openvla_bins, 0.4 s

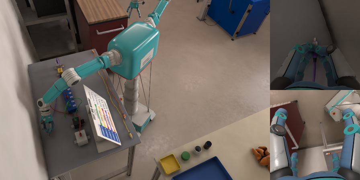R -13 -726 1978, -6 62 78, -57 62 -54, 126, tips 0 -73 123, 72 0 123, 0 72 123, -72 0 123. L -613 294 1465, 4 98 21, -60 19 -78, 5, tips 0 3 120, 6 0 122, 0 -15 121, -15 0 122. Base. Camera 1419, 6 -62 -78

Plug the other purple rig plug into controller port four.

128 128 128 128 128 128 255 128 128 128 128 128 128 128 128 128 128 128 128 130 97 122 152 159 166 0 128 128 128 128 128 128 128 128 128 128 128 128 128 128 128
